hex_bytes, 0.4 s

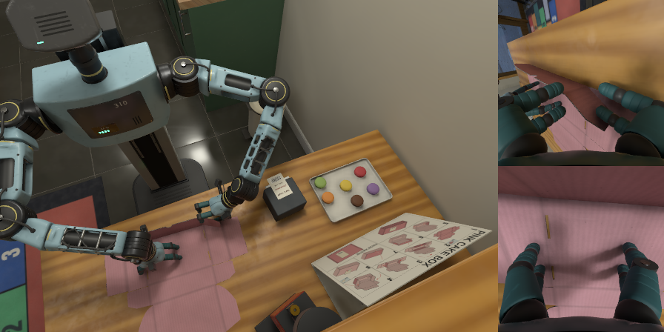R -290 992 156, 0 100 -1, 93 0 36, 112, tips 19 -66 131, 19 66 131, -19 66 131, -19 -66 131. L -137 959 295, -62 76 -18, 73 65 23, 41, tips 19 29 113, 19 -28 113, -19 -29 113, -19 29 113. Base. Camera 1795, 1 89 46, 100 -2 0

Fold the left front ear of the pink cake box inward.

80080080080080080019580080080080080080080080080080080080064062B98780E80C80DA18800800800800800800800800800800800800800800800
